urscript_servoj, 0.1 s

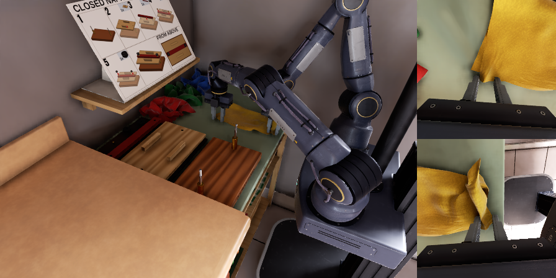R joints -22 24 -10 130 -30 33 129, 332 -153 14, 1 0 -100, -100 0 -1, 23. L joints -31 78 5 39 -23 76 -49, 573 -134 14, -1 0 -100, -100 0 1, 30. Torso joints 439. Base. Camera 161 797 680, 35 -71 -61, -89 -45 1
servoj([-0.3877, 0.4262, -0.1774, 2.2703, -0.5195, 0.5773, 2.2435]) # right
rq_move(202) # right
servoj([-0.5425, 1.3634, 0.0958, 0.6721, -0.3945, 1.3278, -0.8598]) # left
rq_move(187) # left
set_torso([0.439])
set_base([0.000, 0.000, 0.0000])

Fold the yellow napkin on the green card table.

servoj([-0.3778, 0.4309, -0.1725, 2.2677, -0.5107, 0.5805, 2.2322]) # right
rq_move(214) # right
servoj([-0.5422, 1.3579, 0.0936, 0.6886, -0.3976, 1.3109, -0.8556]) # left
rq_move(200) # left
